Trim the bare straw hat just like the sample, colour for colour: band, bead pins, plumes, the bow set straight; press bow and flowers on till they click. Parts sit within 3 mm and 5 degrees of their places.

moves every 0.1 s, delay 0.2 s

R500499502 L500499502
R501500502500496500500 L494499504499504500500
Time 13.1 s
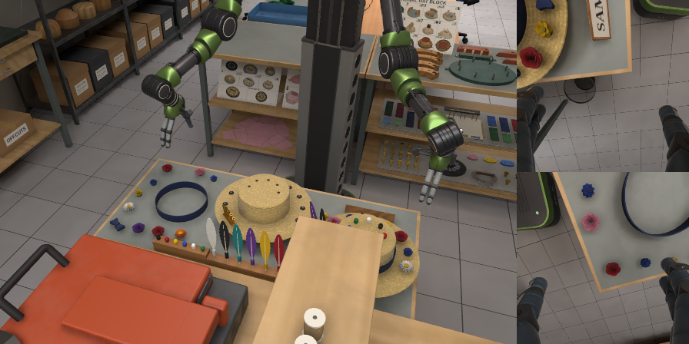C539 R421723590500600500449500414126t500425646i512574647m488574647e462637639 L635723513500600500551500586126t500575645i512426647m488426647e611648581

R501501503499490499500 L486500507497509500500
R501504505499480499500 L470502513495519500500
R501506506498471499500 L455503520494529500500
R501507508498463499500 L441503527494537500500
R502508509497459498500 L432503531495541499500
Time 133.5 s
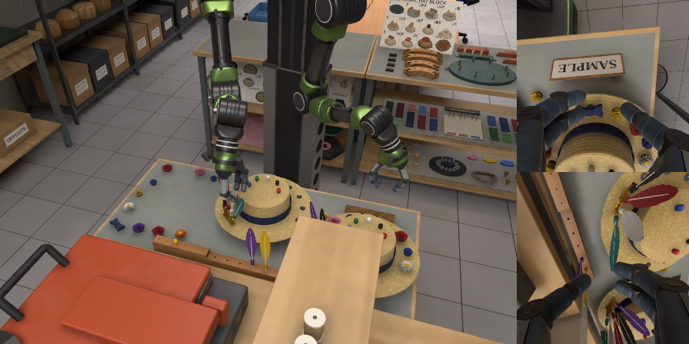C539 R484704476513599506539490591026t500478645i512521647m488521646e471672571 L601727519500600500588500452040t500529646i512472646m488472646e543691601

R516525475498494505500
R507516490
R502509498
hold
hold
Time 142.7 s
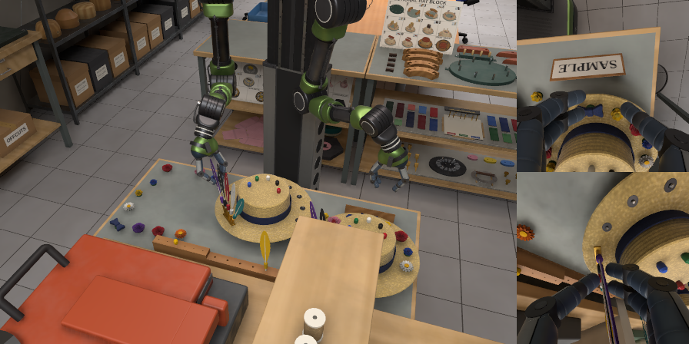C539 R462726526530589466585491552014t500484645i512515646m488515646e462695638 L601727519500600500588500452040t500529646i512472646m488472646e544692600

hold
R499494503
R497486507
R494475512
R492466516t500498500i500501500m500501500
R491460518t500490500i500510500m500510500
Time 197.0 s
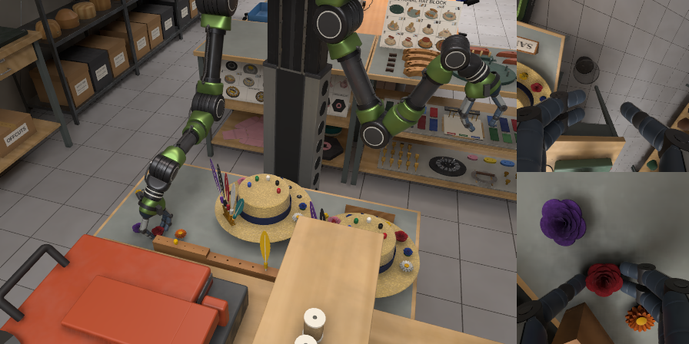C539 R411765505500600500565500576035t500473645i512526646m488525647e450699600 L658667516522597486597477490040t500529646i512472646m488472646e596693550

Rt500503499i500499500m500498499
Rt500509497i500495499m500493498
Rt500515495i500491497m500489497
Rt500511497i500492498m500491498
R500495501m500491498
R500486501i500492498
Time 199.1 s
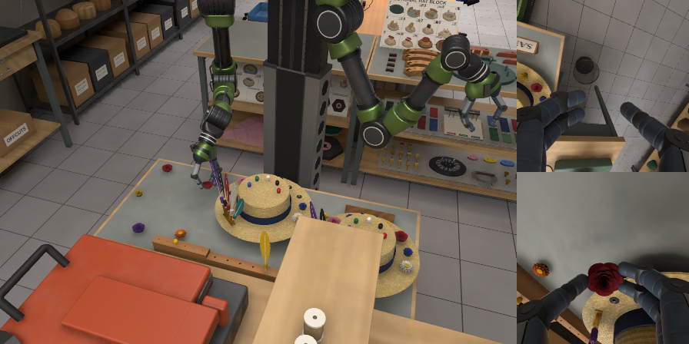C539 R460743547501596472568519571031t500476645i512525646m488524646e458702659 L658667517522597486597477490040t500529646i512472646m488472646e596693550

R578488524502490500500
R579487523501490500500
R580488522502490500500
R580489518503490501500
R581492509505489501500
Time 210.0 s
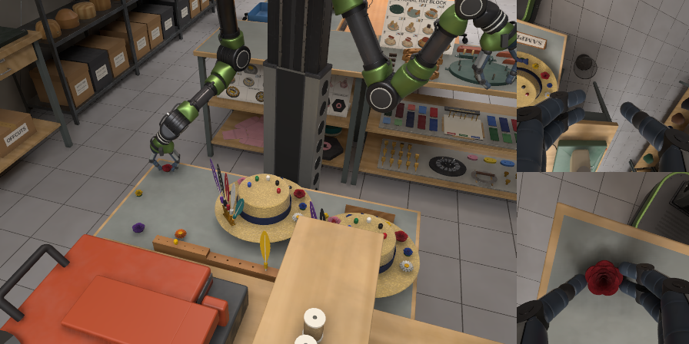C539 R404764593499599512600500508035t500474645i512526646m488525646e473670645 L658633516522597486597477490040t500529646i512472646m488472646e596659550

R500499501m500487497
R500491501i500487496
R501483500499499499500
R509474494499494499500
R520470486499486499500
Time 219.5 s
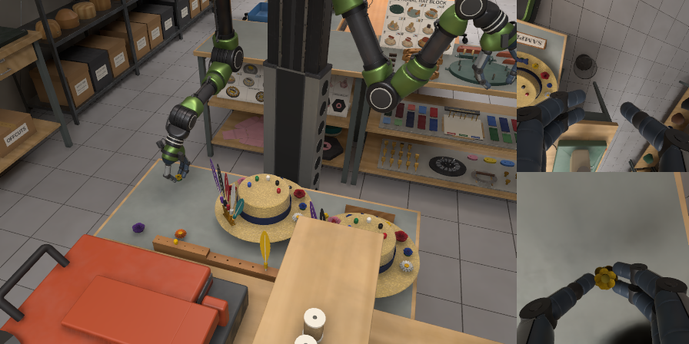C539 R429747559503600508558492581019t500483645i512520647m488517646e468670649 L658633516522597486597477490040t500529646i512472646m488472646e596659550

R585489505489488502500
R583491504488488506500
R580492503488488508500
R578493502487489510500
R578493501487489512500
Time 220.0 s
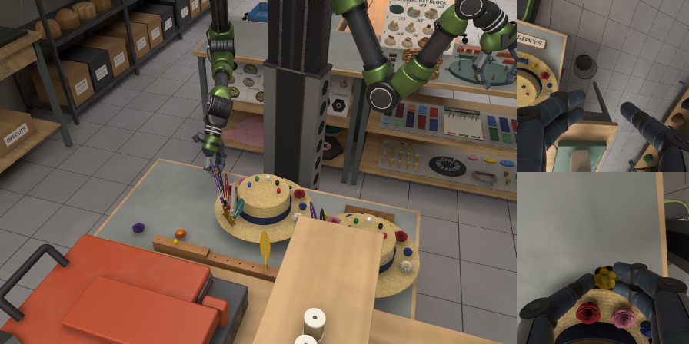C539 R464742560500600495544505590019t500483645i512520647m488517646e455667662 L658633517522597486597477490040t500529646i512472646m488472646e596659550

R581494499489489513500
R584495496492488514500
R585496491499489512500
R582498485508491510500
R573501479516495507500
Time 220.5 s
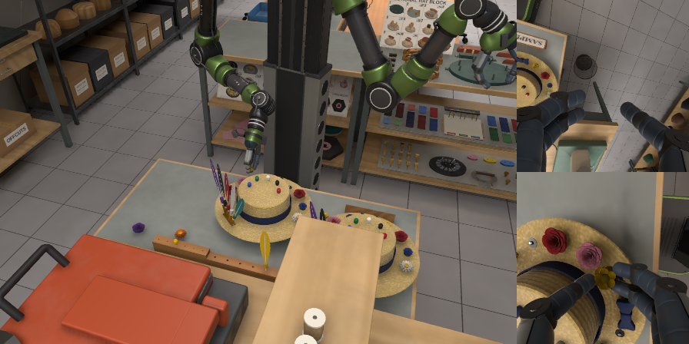C539 R496740560484596479526525593018t500483645i512520647m488517646e450670643 L658633516522597486597477490040t500529646i512472646m488472646e596659550

R560503475521497505500
R544506477520499502500
R528510483515500501500
R515511491509500500500
R506508497
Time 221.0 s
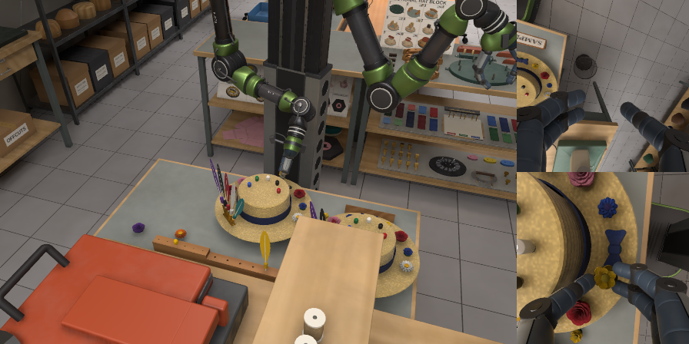C539 R522741551476597499518506598018t500483645i512520647m488517646e474670622 L659633516522597486597477490040t500529646i512472646m488472646e596659550

Rt500510496i500489496m500492497
R500500501500500499500
hold
hold
R500507500
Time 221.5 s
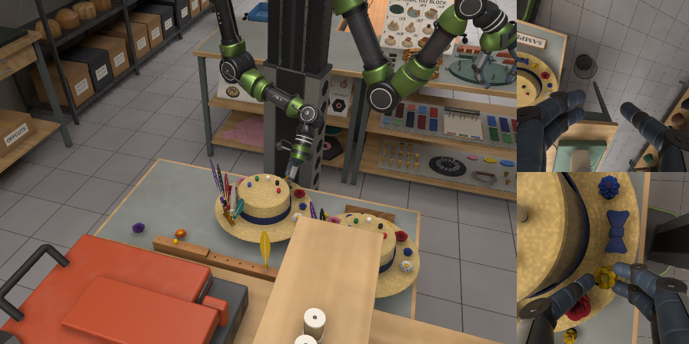C539 R525744550476597504518500598019t500483645i512520647m488517646e477669620 L658633517522597486597477490040t500529646i512472646m488472646e596659550

R501514500
R500518500
R500516501
R500512501
R500509501
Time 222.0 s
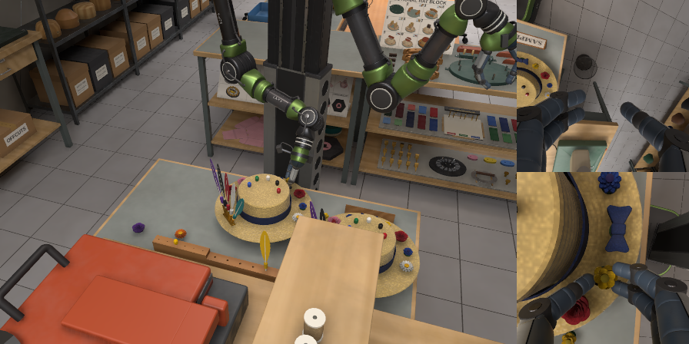C539 R525748550476597504518500598019t500482645i512519646m488517646e479669618 L658633516522597486597477490040t500529646i512472646m488472646e596659550

R500506501
R499505501t500512496i500488496
R499503501t500511497i500489497m500493498
Rt500513496i500488496m500492498
Rt500514494i500487495m500491497
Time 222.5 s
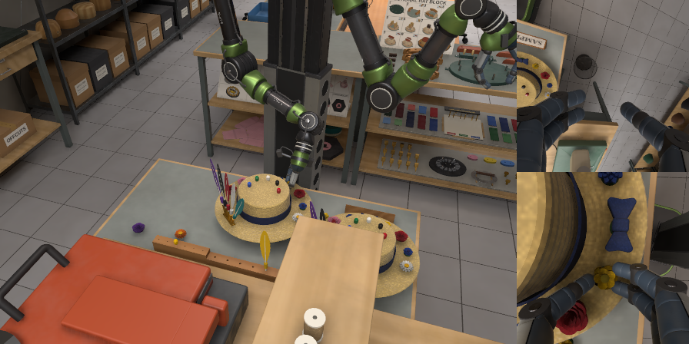C539 R525751550476597504518500598019t500483645i512519646m488516646e479669618 L658633516522597486597477490040t500529646i512472646m488472646e596659550

Rt500516494i500485495m500489497
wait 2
R499501502t500508498i500492498m500495499
R499500502t500500499i500499500m500499500
R499499502t500499500i500501500m500502500
R499497501t500498500i500503500m500503500
R498490501t500497500i500504500m500504500
R497482502499501500500t500494500i500505500m500506500 L498500501
R491476509495502502500i500503500 L494506497499501500500
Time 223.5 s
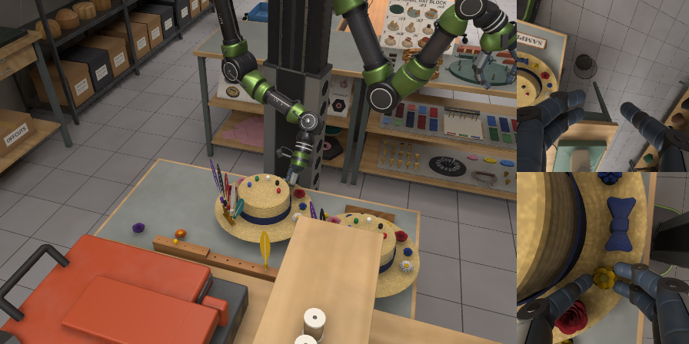C539 R525750550476597504518500598024t500480646i512522647m488519646e479669618 L658633516522597486597477490040t500529646i512472646m488472646e596659550

R484476517491504503500i500501500 L487515492497504500500
R475483527486507505500 L477528483494507500500
R468491531482509505500 L468540476491510501500
R457498534481510504500 L460549471489511501500
R447501533481511502500 L456554469488511501500
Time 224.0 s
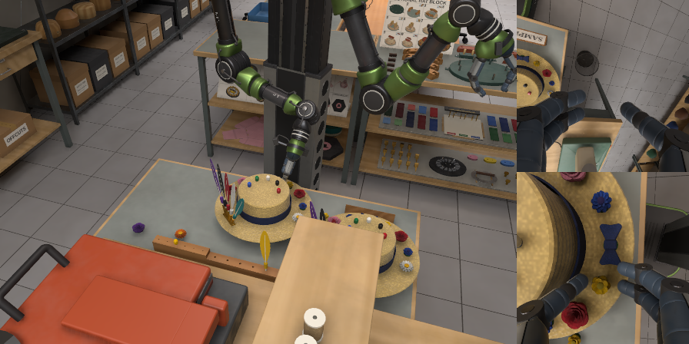C539 R518742556472596493524514596033t500474646i512525647m488524646e470671627 L652641511521596480596476485040t500529646i512472646m488472646e587664554

R437503529484512499500 L452557471488506501500
R430504525487513495500 L449558474489500501500
R426504520491513492500 L445559480490492502500
R425505517494512491500 L443559485492486504500
R425505515496512490500 L441558492493479505500
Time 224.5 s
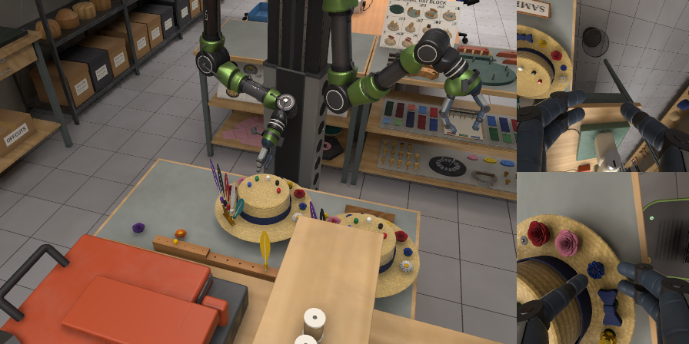C539 R493743567473593477541533585033t500474646i512525647m488524646e449670642 L633664499518592464595475483040t500529646i512472646m488472646e562671572

R426505514496512490500 L441556497494473506500
R428504513497511490500 L443553501494471507500
R432504513497511490500 L445550502494471507500
R437503512497510491500 L448548503494474508500
R443503511497509492500 L450548503494476508500
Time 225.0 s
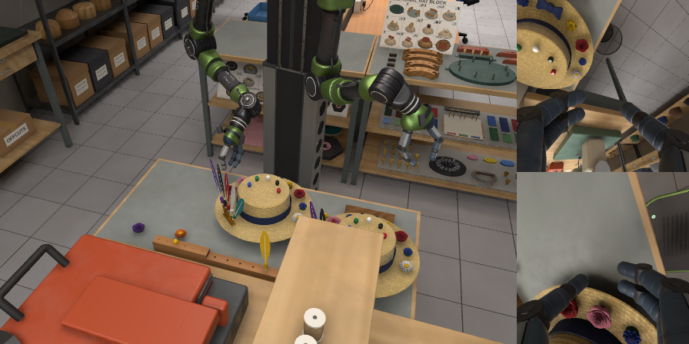C539 R463746572483596477559528576033t500474646i512525647m488524646e441663666 L609687497523590464597483520040t500529646i512472646m488472646e553671590

R450502509498508493500 L450549504495480510500
R460502507498506495500 L448551506495483511500
R471501505499504496500 L445554509495486513500
R484501502499502498500 L444556513495490515500
L444558517496491516500
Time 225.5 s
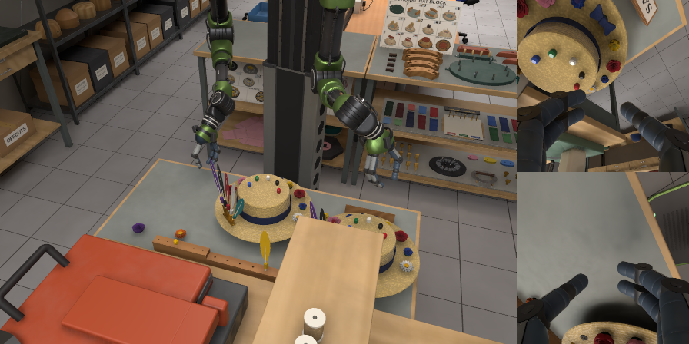C539 R444747576491597476569523568033t500474646i512525647m488524646e463659679 L587708499523590463588497547040t500529646i512472646m488472646e557670596

R497500500 L447558523499490517500
L451559528503486517500
L457559535507481516500
L463558539512476515500
L468555541515473513500
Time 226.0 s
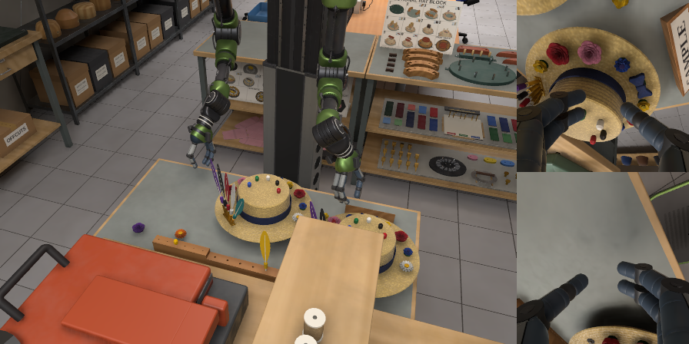C539 R442747576491597476570523567033t500474646i512525647m488524646e467659679 L566732508510593465577515562040t500529646i512472646m488472646e561668601

L474549537515474510500
L482540527511481507500
L490529516507489504500
L496517507503495503500
hold
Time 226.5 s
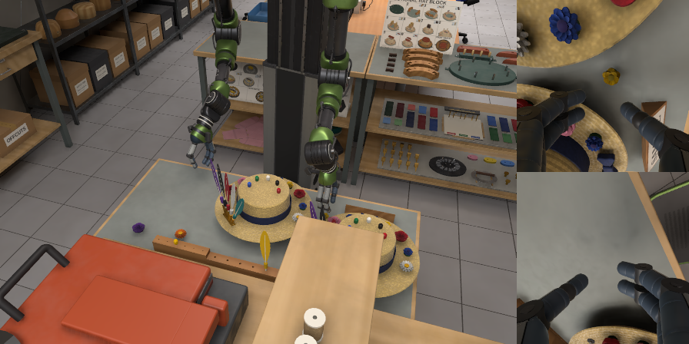C539 R442747576491597476570523567033t500474646i512525647m488524646e467659679 L556752522507598484552511585040t500529646i512472646m488472646e562669597

L500502501
hold
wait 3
R501500500 L500500499
R502500500
L500500499
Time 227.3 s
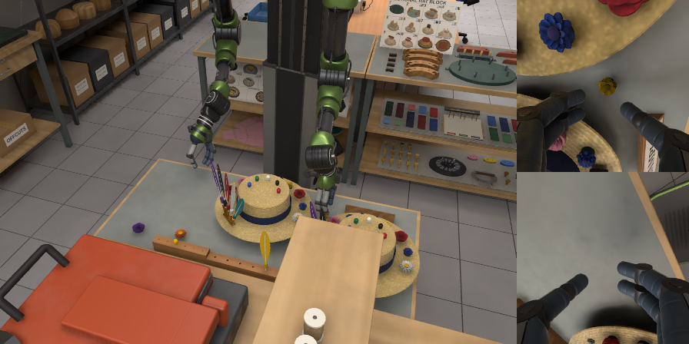C539 R442747576491597476570523567033t500474646i512525647m488524646e466659679 L555753523505599485550510586040t500529646i512472646m488472646e562670596

R501500500
hold
hold
L499507503
L499514505500501500500
L499521505
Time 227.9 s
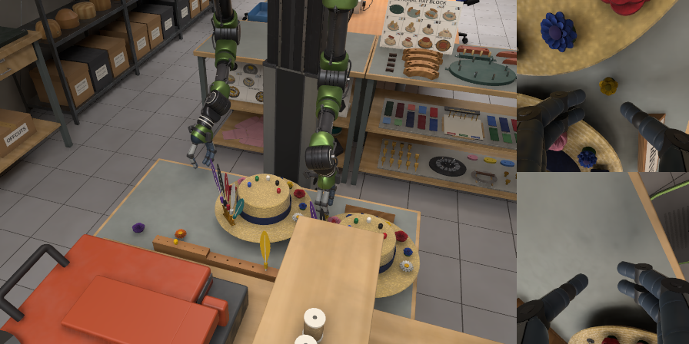C539 R442747576491597476570523568033t500474646i512525647m488524646e466660679 L555754522505599485550510586040t500529646i512472646m488472646e561670596

L500524503t500495500i500504500m500504500
L500523501m500505500
L500521501t500495500i500504500
L500514500t500495500i500504500m500505500
Lt500495500i500504500m500505500
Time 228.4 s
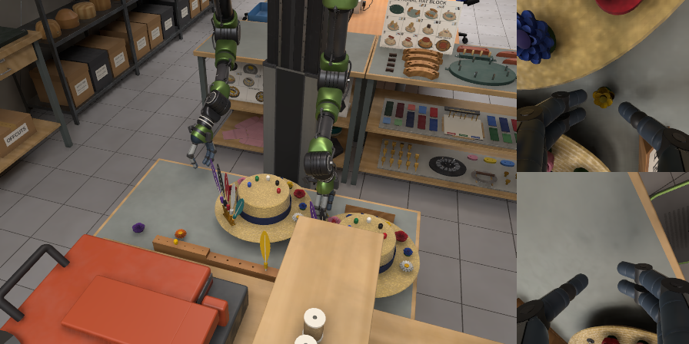C539 R442747576491597476570523567033t500474646i512525647m488524646e466660679 L555762524505599485551510585033t500525646i512475646m488475646e561670593

Lt500495500i500504500
Lt500495500i500504500m500505500
Lt500495500i500504500m500505500
Lt500499500i500501500m500501500
Lt500493497i500504498m500504498
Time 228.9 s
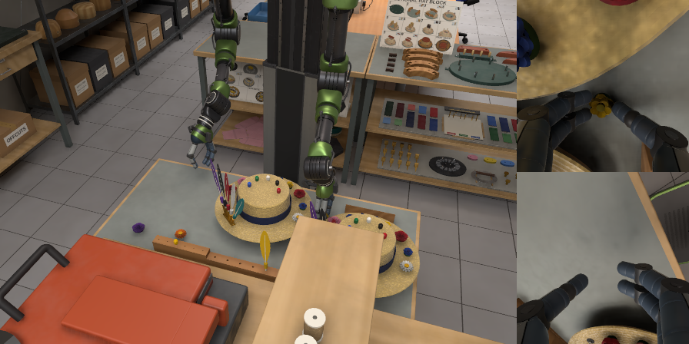C539 R442747576491597476570523567033t500474646i512525647m488524646e466660678 L555765524505599485551510585022t500519646i512480647m488481647e561670593

Lt500487495i500509497m500509497
Lt500484493i500512496m500512496
Lm500512496
L500495501t500485494i500513496m500513496
L500486501
L496473501499503500500
L489461501497509501500
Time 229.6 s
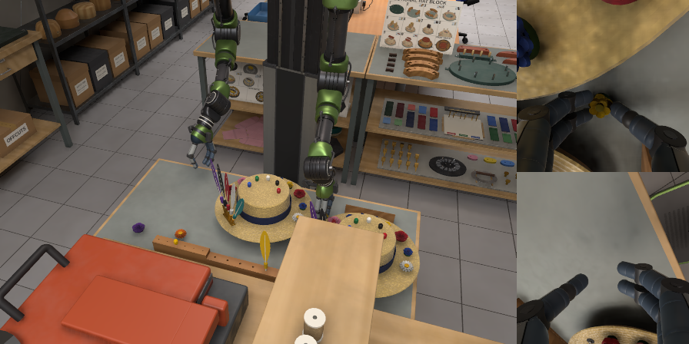C539 R442747576491597476570523567033t500474646i512525647m488524646e466660679 L555764524505599485551510585018t500516645i512481646m488482646e561670593

L478452503494519501500
L466448505491529501500
L457446506488536501500
L452447507487539500500
L448450506486540499500
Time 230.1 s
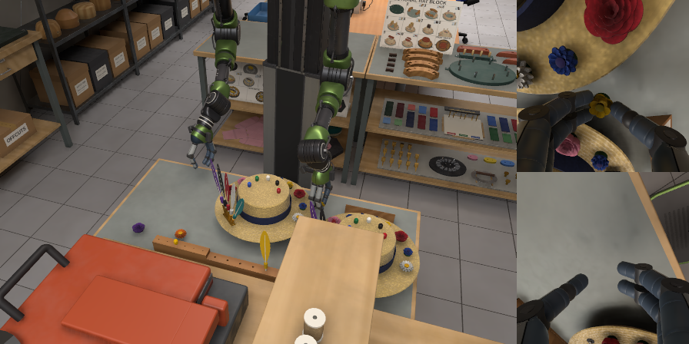C539 R442747576491597476570523567033t500474646i512525647m488524646e466660678 L547747525500597477569516571018t500516645i512481646m488482646e569667602

L444455506485540498500
L440462505485540497500
L435469505485540497500
L430478504486540496500
L425486505486539496500
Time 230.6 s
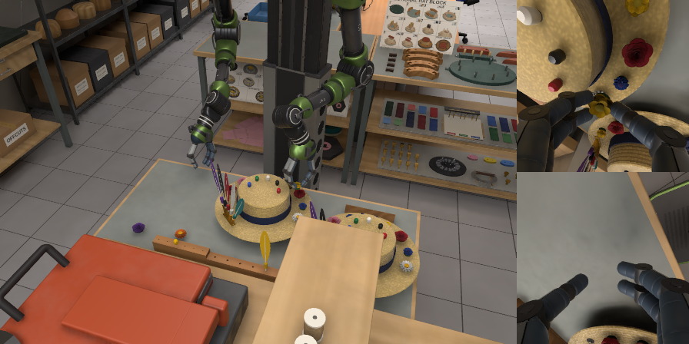C539 R442747576491597476570523567033t500474646i512525647m488524646e466660678 L525728527486591462596523519018t500516645i512481646m488482646e584666595

L422493505486539495500
L420499505487538494500
L423505503491538491500
L429512502496538488500
L440520501503537485500
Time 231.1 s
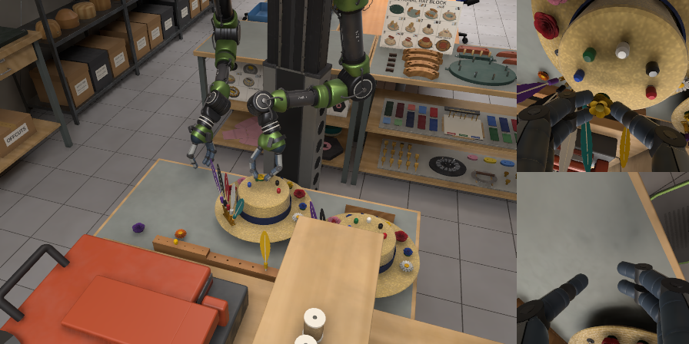C539 R442747576491597476570523567033t500474646i512525647m488524646e466660679 L493723528470585457591513461018t500516645i512481646m488482646e575670581

L454527500511534483500
L467532498518531482500
L476535497522528482500
L483534496520523485500
L490531498515516490500
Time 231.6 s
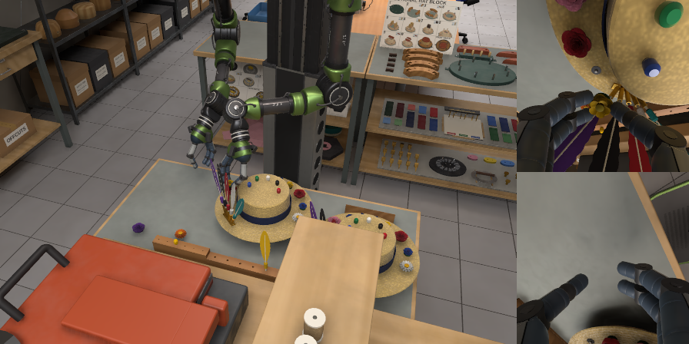C539 R442747576491597476570523567033t500474646i512525647m488524646e466660679 L471734529474595482563503423018t500516645i512481646m488482646e555672576

L495523499509509494500t500487495m500513495
hold
hold
hold
hold
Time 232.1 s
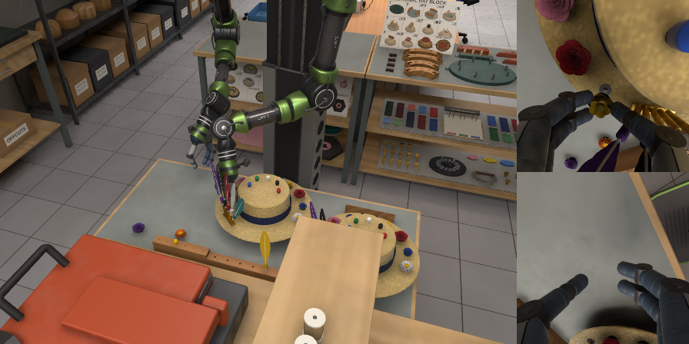C539 R442747576491597476570523567033t500474646i512525647m488524646e466660679 L467744528485599503549510413018t500517645i512481646m488482646e546671573

hold
L501500500
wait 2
L502507500500500501500
L503514500
L503518500
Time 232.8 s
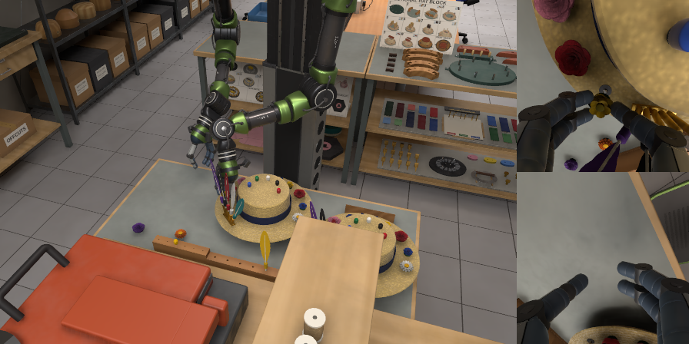C539 R442747576491597476570523567033t500474646i512525647m488524646e466660679 L467745528485599503549510413018t500517645i512481646m488482646e546671573

L501516500
L501512500
L501509500
L501506500
L501505501
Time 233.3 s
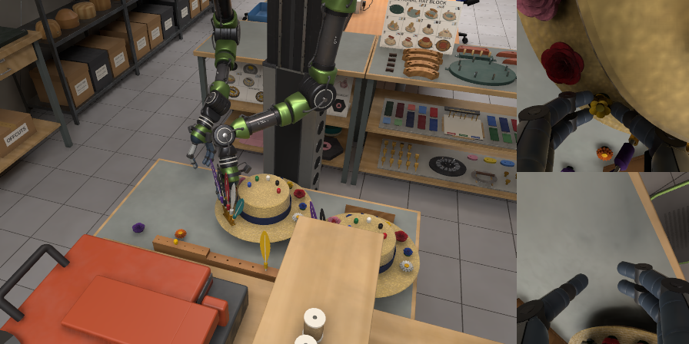C539 R442747576491597476570523567033t500474646i512525647m488524646e466660679 L468751528484599503549511413018t500517645i512481646m488482646e546671572

L502504501
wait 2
L502502501t500490496i500509497m500509497
L502501501t500496499i500503499m500503499
L502500501t500501500i500499500m500499500
L502498501t500502500i500498500m500498500
L502491501t500503500i500497500m500497500
L502481502t500504500i500496500m500496500
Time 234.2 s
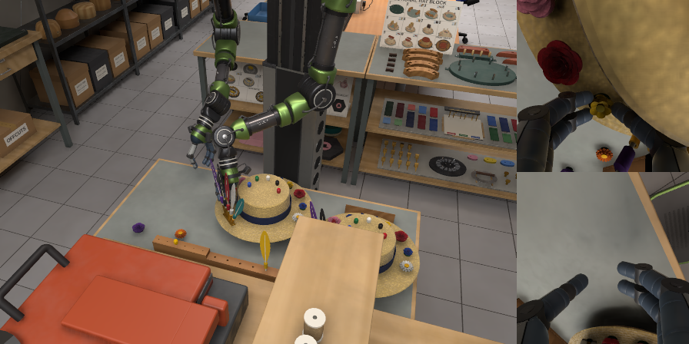C539 R442747576491597476570523567033t500474646i512525647m488524646e466660678 L468751528484599503549511413021t500518645i512480646m488481646e545671572

L503466506t500506500i500496500m500496500
L506454513i500498500
L510444522
L513439530
L514440533
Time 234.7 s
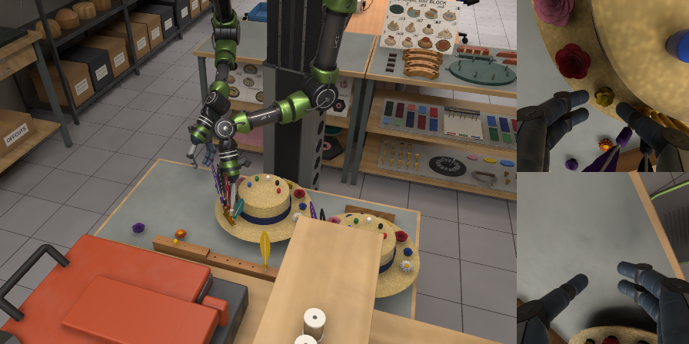C539 R442747576491597476570523567033t500474646i512525647m488524646e466660679 L469740530484599503549510413032t500525645i512476646m488476646e550671574

L513445531
L511457525
L507468518
L505482511
hold
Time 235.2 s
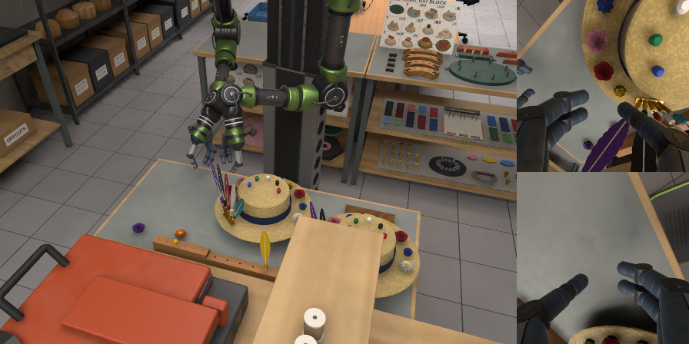C539 R442747576491597476570523567033t500474646i512525647m488524646e466660679 L474718542484599502549510413033t500526645i512476646m488476646e557672577

hold
hold
hold
hold
hold
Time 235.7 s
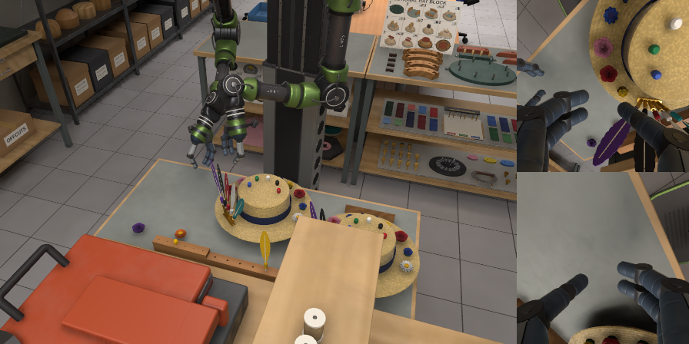C539 R442747576491597476570523567033t500474646i512525647m488524646e466660679 L474715544484599503549510413033t500526645i512476646m488476646e558672577

hold
hold
hold
hold
hold
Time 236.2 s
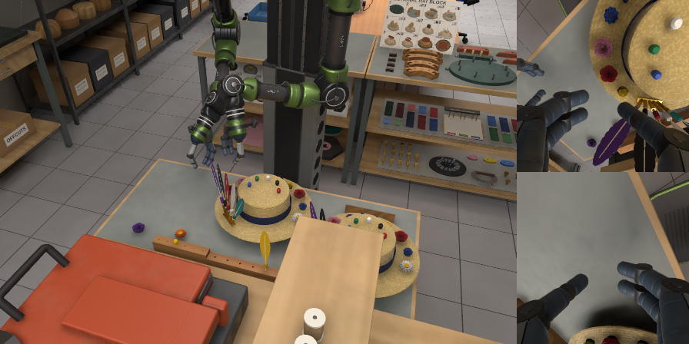C539 R442747576491597476570523567033t500474646i512525647m488524646e466660679 L474715544484599503549510413033t500526645i512476646m488476646e558672577

done
